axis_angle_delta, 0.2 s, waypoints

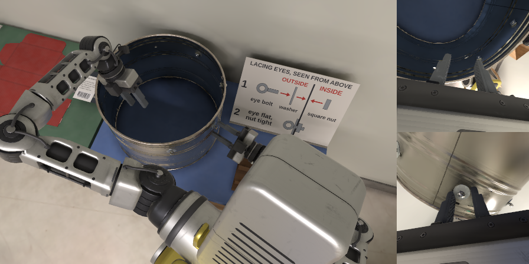R 362 257 204, -8 100 0, -77 -6 -64, 30. L 232 473 319, 6 -42 -90, 24 -87 42, 44. Base. Camera -7 46 1117, 32 25 -91, 64 -77 1

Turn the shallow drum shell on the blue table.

right position: 0.0 0.0 0.1; rotation: 0.09 -1.00 0.00 22.5
left position: -3.2 3.5 0.0; rotation: 0.38 0.36 0.85 22.9
base: 0.0 0.0 0.0
